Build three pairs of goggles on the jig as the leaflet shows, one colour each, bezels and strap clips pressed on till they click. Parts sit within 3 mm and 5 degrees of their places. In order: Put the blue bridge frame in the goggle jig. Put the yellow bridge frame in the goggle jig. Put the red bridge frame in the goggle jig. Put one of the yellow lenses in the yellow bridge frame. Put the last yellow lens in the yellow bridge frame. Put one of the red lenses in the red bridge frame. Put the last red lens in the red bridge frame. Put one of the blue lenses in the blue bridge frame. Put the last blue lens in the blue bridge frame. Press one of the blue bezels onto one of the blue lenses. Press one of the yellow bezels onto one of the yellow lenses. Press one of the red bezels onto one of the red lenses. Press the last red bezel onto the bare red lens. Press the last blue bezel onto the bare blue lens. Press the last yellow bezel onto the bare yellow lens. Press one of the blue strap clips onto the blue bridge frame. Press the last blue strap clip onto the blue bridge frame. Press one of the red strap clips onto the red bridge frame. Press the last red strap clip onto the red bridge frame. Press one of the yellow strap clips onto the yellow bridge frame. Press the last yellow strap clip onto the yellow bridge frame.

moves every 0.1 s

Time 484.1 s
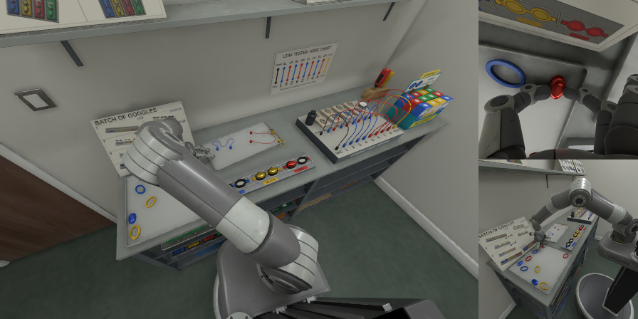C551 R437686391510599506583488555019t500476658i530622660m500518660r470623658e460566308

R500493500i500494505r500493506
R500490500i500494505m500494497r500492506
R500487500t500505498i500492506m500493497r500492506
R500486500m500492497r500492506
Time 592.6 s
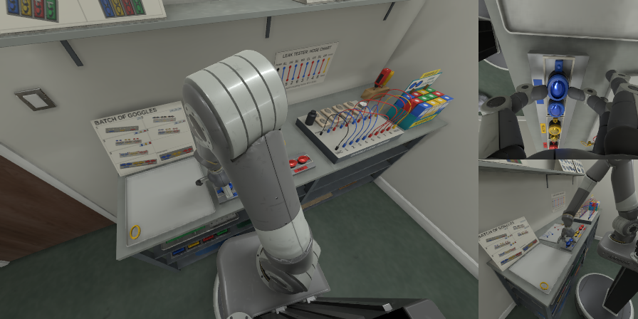C551 R487677353515598510460497592033t500470658i530595676m500527660r470595676e502527296

R500506500
R500507499
R500510499
R500512500
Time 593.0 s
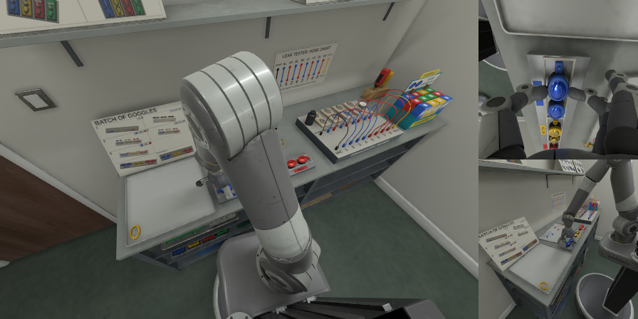C551 R487678353514598510460496592034t500470657i530595676m500527659r470595676e500528297

R499512500
R499510500
R499505499
R499500499
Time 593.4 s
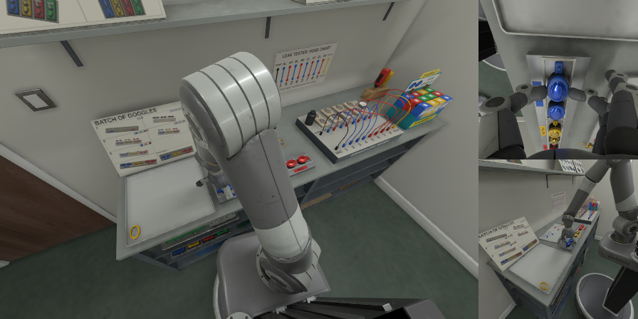C551 R487678353514598510460496592034t500470657i530595676m500527658r470595676e500528297

R500496499
R500494499
R500495500t500510496m500482492
hold
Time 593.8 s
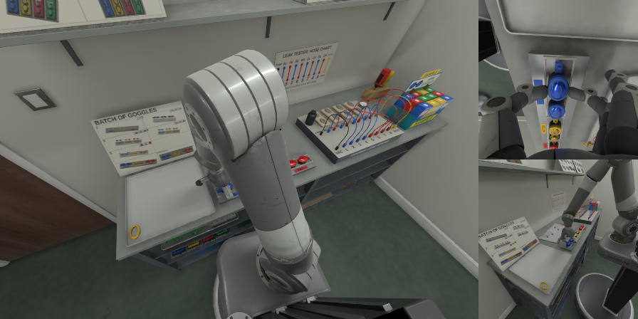C551 R487676353514598510460497592033t500470658i530595676m500527660r470595676e502527295

hold
hold
R500502500t500508497m500487495
R500504500t500503499m500495498
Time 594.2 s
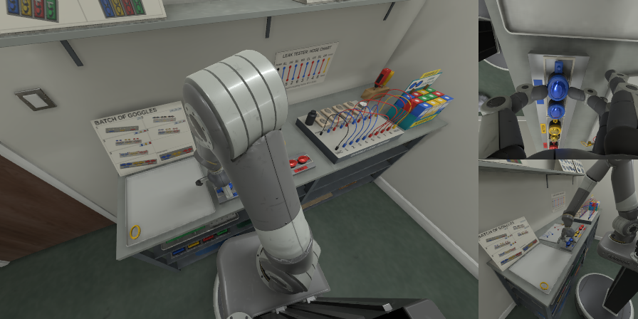C551 R487677353514598510460497592033t500470658i530595676m500527660r470595676e502527296

Rt500499500m500501500
R499498500t500498500m500502500
R496490498500499500500t500496500m500504500
R491483497500497500500m500504500
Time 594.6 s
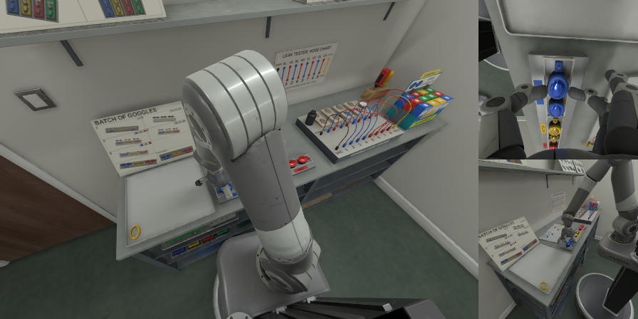C551 R486675352514598510459497591036t500469658i530594676m500528660r470595676e503527295

R484486494499491499500i500515492r500514492
R477493492499485499500t500499500i500520489r500517491
R473497491499483499500i500520488r500517490
R473498490498483499500i500516489r500515490
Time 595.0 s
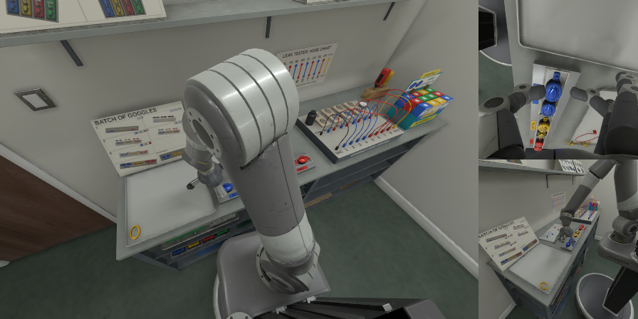C551 R477671349513598512442498582041t500466658i530612667m500531660r470610668e504526291

R473499490498482499500i500511491r500513490
R473499490499482499500i500508494r500510492
R473499490499483499500r500506495
R473499490498483499500i500502498
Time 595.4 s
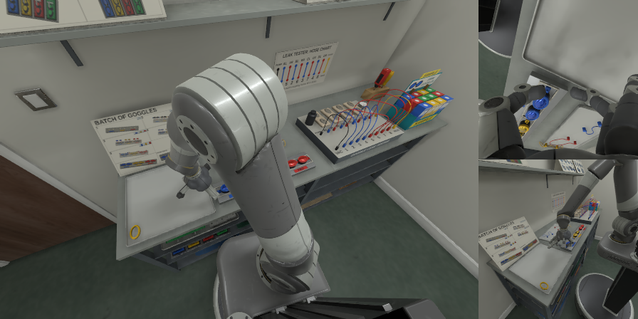C551 R465671345512598513422501563042t500466658i530624657m500531660r470623658e501526291

R473500490498482499500
R473500490499482499500i500502498
R474500490500483499500
R473500491500483499500
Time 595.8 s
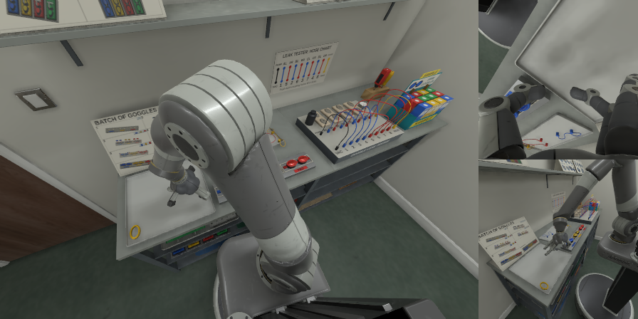C551 R453671340511598515408504539042t500466658i530622659m500531660r470624657e497528290

R473500490499483498500
R473500490499483498500
R473500490500483499500
R474500490500482499500
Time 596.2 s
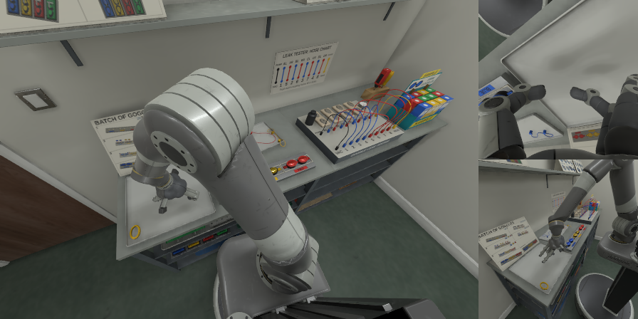C551 R440671336509598517401507513042t500466658i530623659m500531660r470624657e492530290

R474500490500482499500
R473500490500483499500e488506497
R473501491500483498500
R473501491500483498500
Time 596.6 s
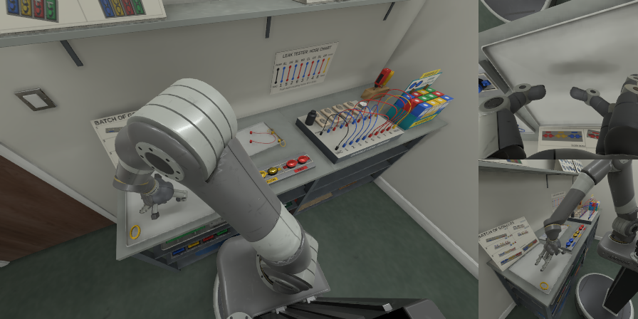C551 R428671331507598519402510485042t500466658i530623659m500531660r470624657e487533290

R475501491500483499500
R477501491501482499500
R480502492501482499500
R483503493501483499500
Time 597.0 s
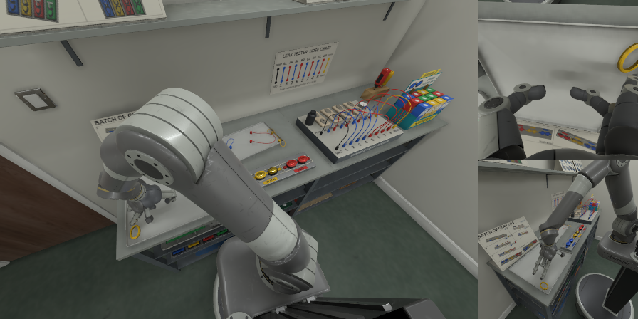C551 R418671327504598521410513458042t500466658i530623659m500531660r470624657e482536290

R488505496500487499500
R492506497500491500500
R496504499
R499501499500499500500
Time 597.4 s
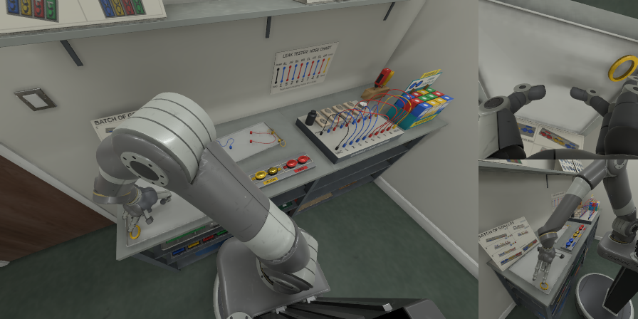C551 R414674326502598522417514446042t500466658i530623659m500531660r470624657e480537291

hold
hold
R501509502
R502517503
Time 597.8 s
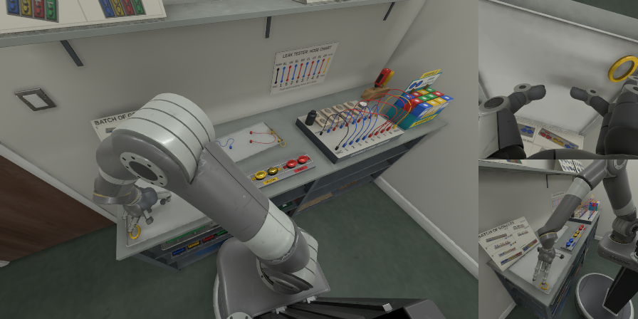C551 R413675326502598522417514446042t500466658i530623659m500531660r470624657e479538291

R501517503
R500511501
R500507500
R501505500
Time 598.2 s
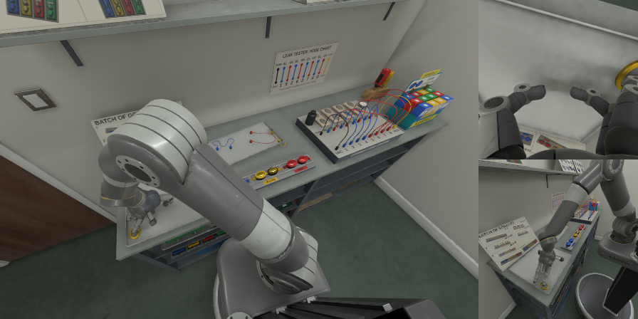C551 R414681327502598522417514446042t500466658i530623659m500531660r470624657e476541292

R502502501
R503500503
R506500506
R508500508
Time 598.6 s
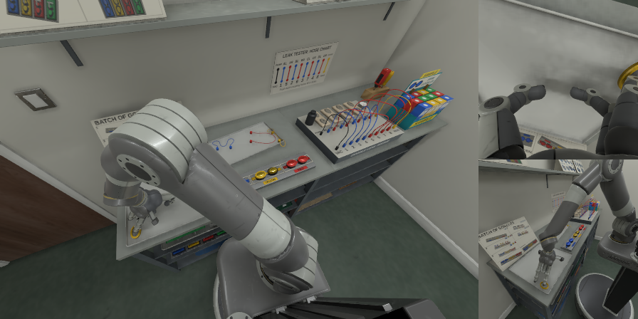C551 R415682328502598522417514446042t500466658i530623659m500531660r470624657e477541293

R510500509
R511500509
R510500509
R508499508
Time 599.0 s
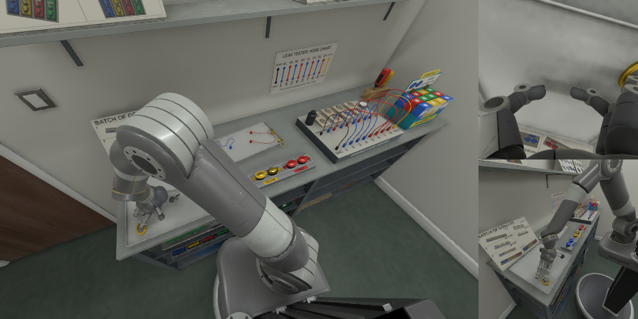C551 R419682332502598522417514446042t500466658i530623659m500531660r470624657e479539295

R504496504
R501492501
R500486500
R500484500
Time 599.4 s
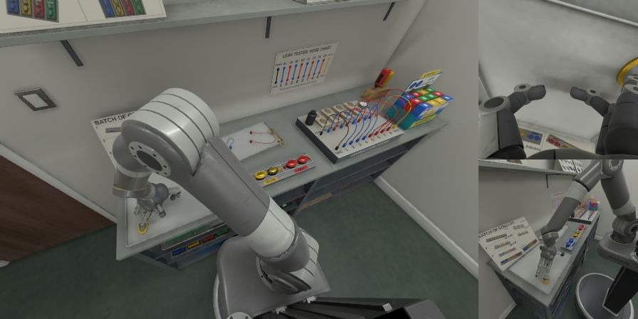C551 R421678333502598522417514446042t500466658i530623659m500531660r470624657e482537295

R501489500
hold
hold
hold
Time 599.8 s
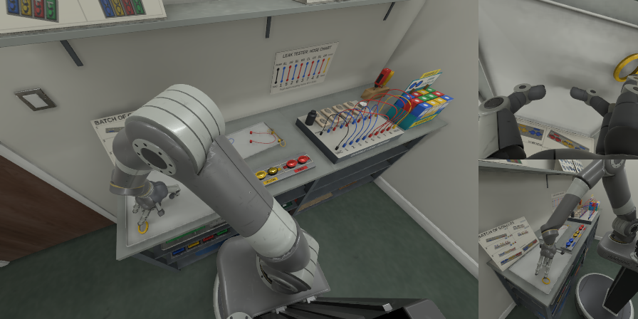C551 R421675333502598522417514446042t500466658i530623659m500531660r470624657e483536294

R494492494499501501500t500499500m500501500
R488486487497503501500
R480488478494505502500
R471494471492507503500m500501500
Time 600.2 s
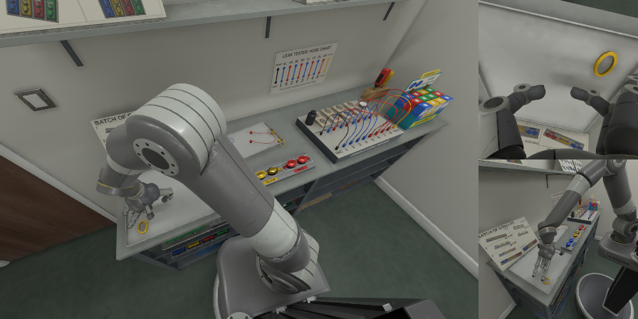C551 R414671326501599516414508450043t500466658i530623659m500532660r470624657e483536293

R468499467492508503500
R469503466492508503500
R473510470491507504500
R479516478491507505500
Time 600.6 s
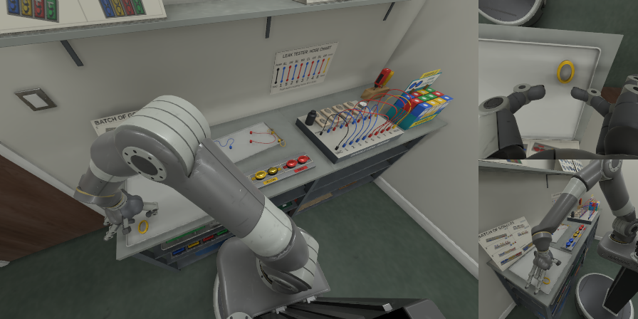C551 R401674311497600503408499460044t500466658i530623659m500533660r470624657e478540294

R488517488493506504500
R495515496496504503500
R499509499
R501503500499500501500e500501500
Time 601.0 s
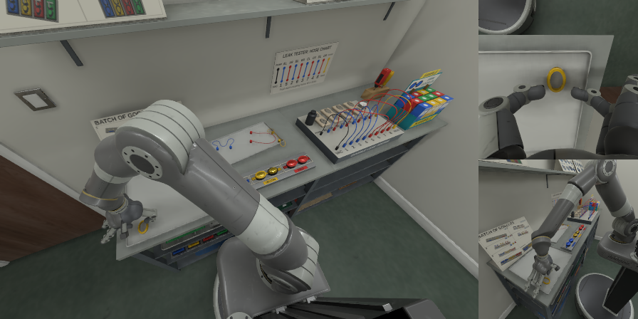C551 R398679309494600498406494465044t500466658i530623659m500533660r470624657e475544297

Re500500499
hold
R500501500
R501506499500499500500
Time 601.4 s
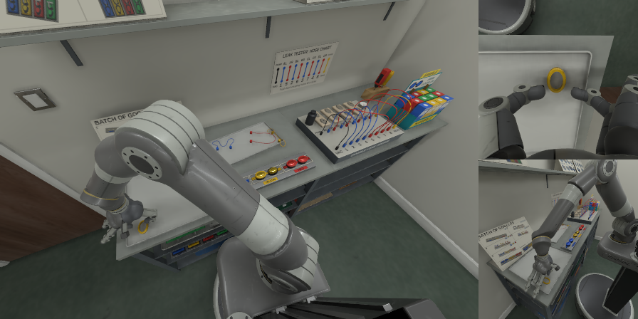C551 R398679309494600498407493465044t500466658i530623659m500533660r470624657e474544297

R502512499
R502514499
R501511500
R501507500
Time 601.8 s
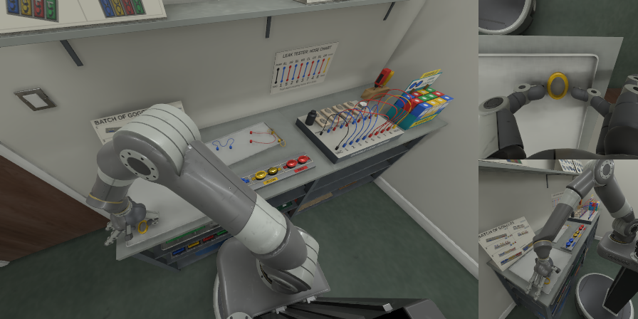C551 R399685309494600498407493464044t500466658i530623659m500533660r470624657e472546298

R500505500
R500503500
R500502500
hold
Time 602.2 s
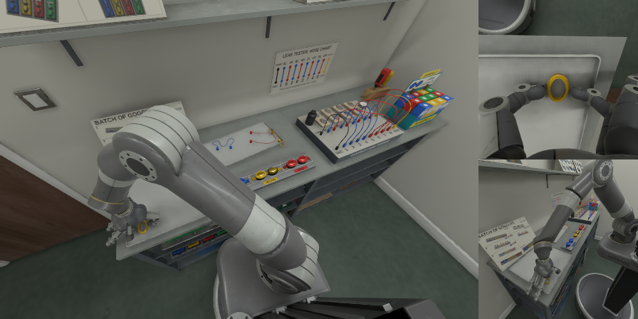C551 R399686309494600498407493464044t500466658i530623659m500533660r470624657e471547298

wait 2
Rt500506500i500502498m500495500
hold
Rt500506500m500495500
Rt500504500m500495500
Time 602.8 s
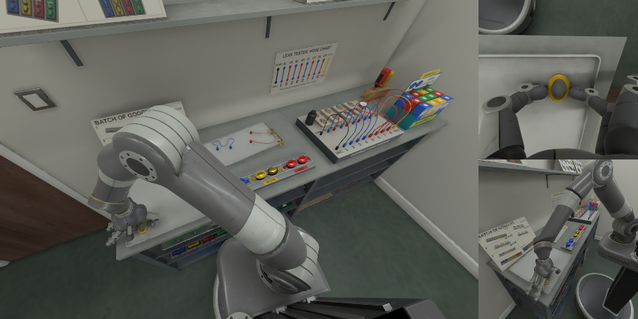C551 R399686309494600498407493464035t500470658i530622659m500529660r470624657e471547298

Rt500499500m500498499
Rt500500499i500500499m500495498r500497503
R501499500t500501498i500498502r500493506
R501495500t500503499i500496503m500495498
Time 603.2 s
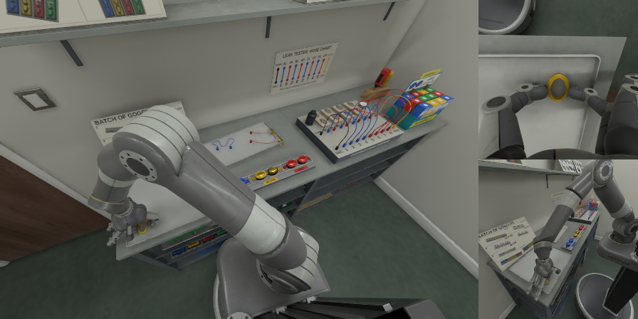C551 R399686309494600498407493464034t500470658i530619662m500527660r470622659e472546298

R500491500i500497502m500495498r500494505
R500488500t500504499i500497503m500494498r500492506
R500487500t500505498i500498502m500493497r500492506
R500486500i500498501m500492497r500492505
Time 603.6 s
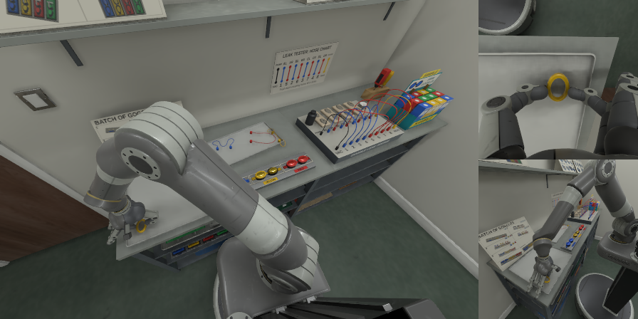C551 R399681309494600498407493464034t500470658i530613667m500527660r470613667e474544297

R500489500i500496503r500493505
R500495500i500495504r500493504
Ri500494504r500493504
Ri500498501r500497502
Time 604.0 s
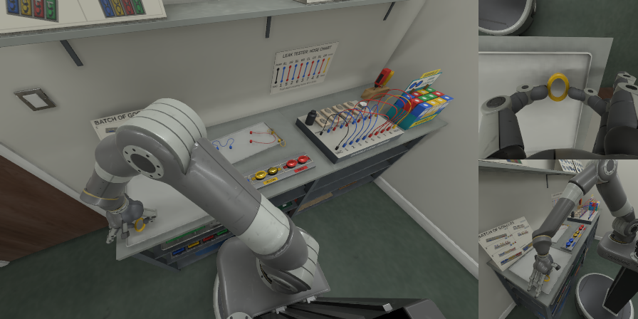C551 R399678309494600498407493464033t500470658i530608670m500527660r470604672e475543297

Ri500499501r500496502
R504494502500501500500i500498501
R510485505500503500500r500498501
R522482510500506500500i500499501r500498501
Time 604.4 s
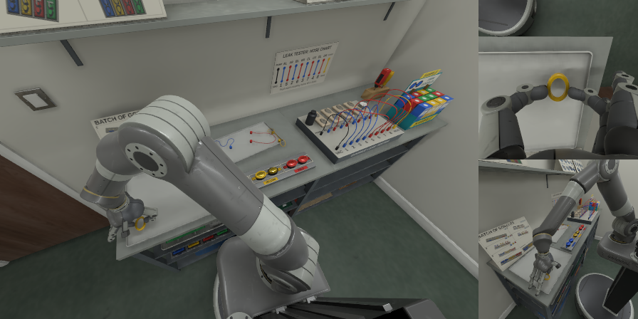C551 R401675310494600498406493466033t500470658i530605672m500527660r470600674e478541296

R535486516500510500500i500498501r500498501
R543491520499513500500
R546495521499513500500i500500499
R546498522500513499500i500499500r500499500
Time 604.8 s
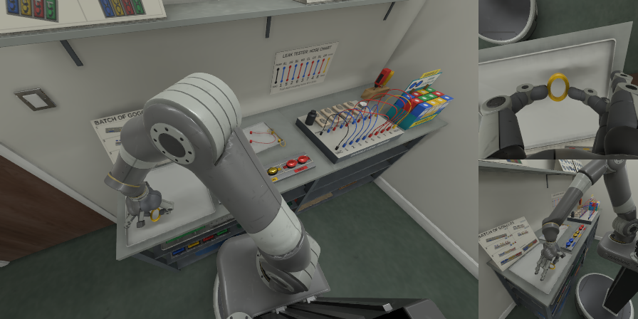C551 R418671318492600499402492483033t500470658i530603673m500527660r470598675e490532296

R546499522500513499500i500497501
R546499521500513499500i500494503r500498500
R547500521500513499500i500494503r500497501
R546500521500513500500
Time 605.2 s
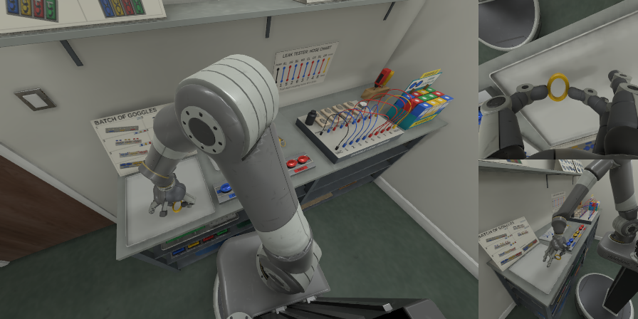C551 R439670328493600500400493504033t500470658i530599675m500527660r470596676e501527295

R546500521500513500500i500496502
R546500522500513499500
R546500521500513499500
R546500521500513499500
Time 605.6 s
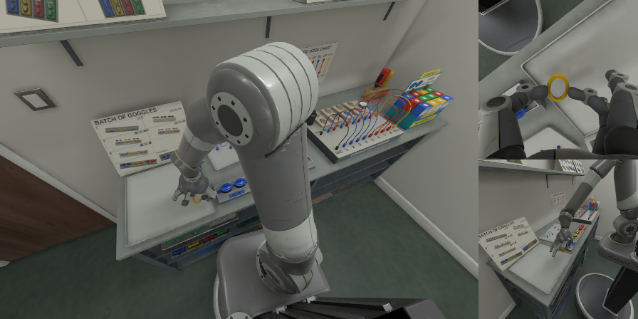C551 R460670337492600502403492524033t500470658i530595676m500527660r470595676e511524295

R546500521500513499500
R546500522500513499500
R546500522500513499500
R546500521500513499500
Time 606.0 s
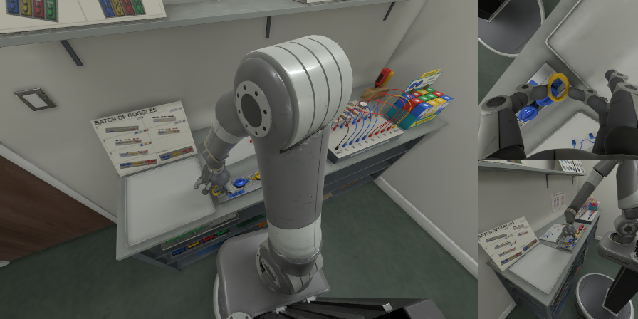C551 R481670347493600503410493543033t500470658i530595676m500527660r470595676e518523295

R545500521500513500500
R545500521500513500500
R546500521500513499500e506500504
R546500521501513499500
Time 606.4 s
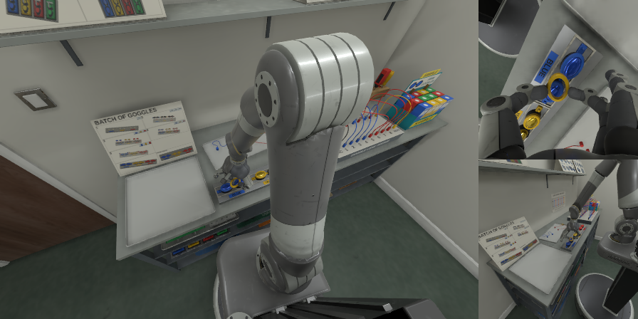C551 R501670357494600504421493561033t500470658i530595676m500527660r470595676e523523297

R545500522501513499500
R547500522500513499500
R546500522500513499500
R546501521500513499500
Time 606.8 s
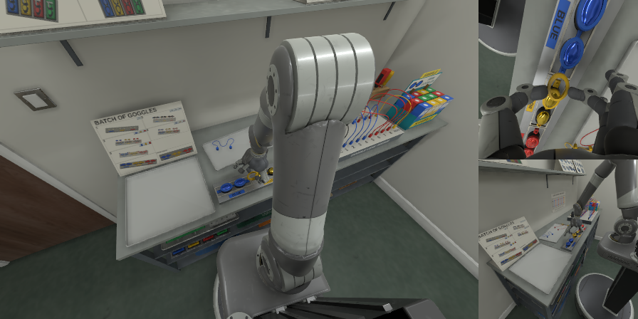C551 R522670367495600505435493576033t500470658i530595677m500527660r470595676e526524302

R546501521500513499500
R544502520500513500500
R540504519501513500500
R531506515501511499500
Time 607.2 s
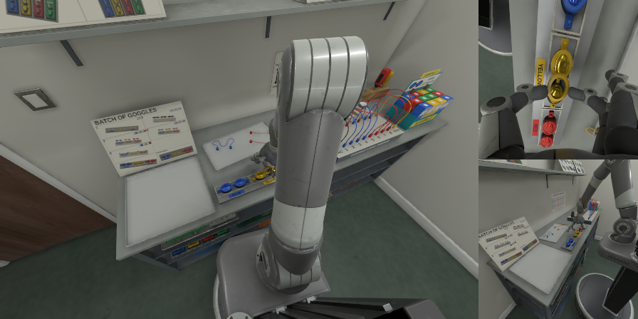C551 R541672376496600506452493587033t500470658i530595677m500527660r470595676e531527310

R520507509500509499500
R510506505500505499500
hold
R500501500501501500500
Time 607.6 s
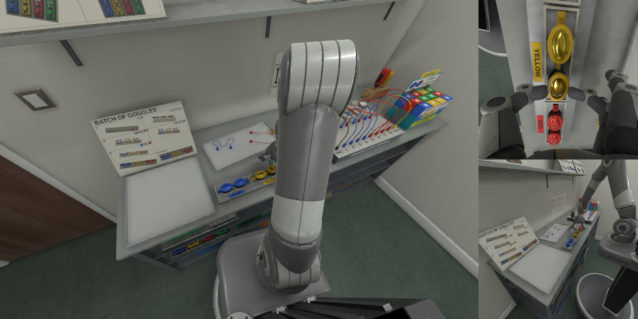C551 R547674379497600506459494591033t500470658i530595677m500527660r470595676e531529314

hold
hold
R500502500500496500500t500508497i500501499m500488496r500502499
R500504500500494500500t500510496m500485494r500501499
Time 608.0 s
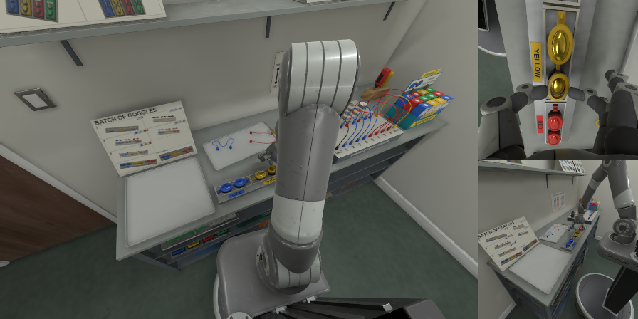C551 R547674379497600506458493590033t500470658i530595676m500527660r470595676e532529315

R501505500500496500500t500511495i500500499r500501500
R500505500m500484493r500499500
R500505499i500499500
R500505499
